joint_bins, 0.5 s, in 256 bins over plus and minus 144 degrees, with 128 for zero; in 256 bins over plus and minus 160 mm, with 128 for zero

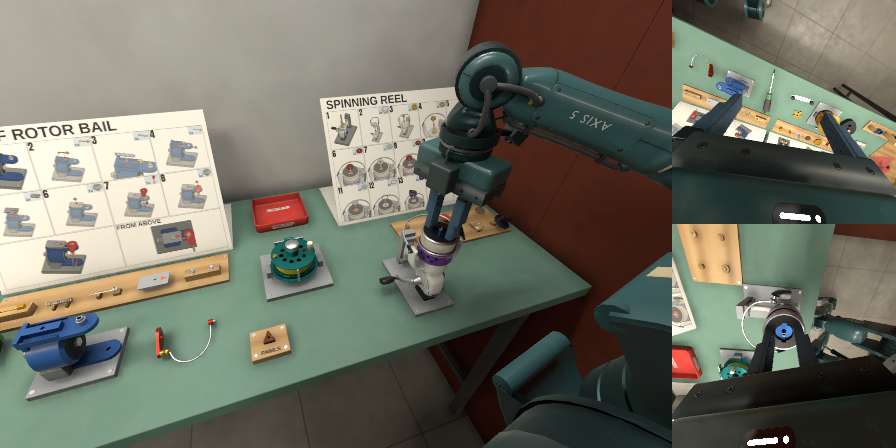R joints 99 83 -79 124 -78 106 126, 329 -354 169, 0 0 -100, -99 -12 0, 28. L joints -9 132 29 91 133 -102 20, 379 365 354, 0 0 -100, 0 100 0, 110. Torso joints 305. Base. Head -29 38. Camera 105 -42 445, 69 -38 -62, -48 -88 0

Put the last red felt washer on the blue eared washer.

129 127 130 125 129 131 126 71 128 128 128 128 128 128 128 255 128 128 128 128 128 128
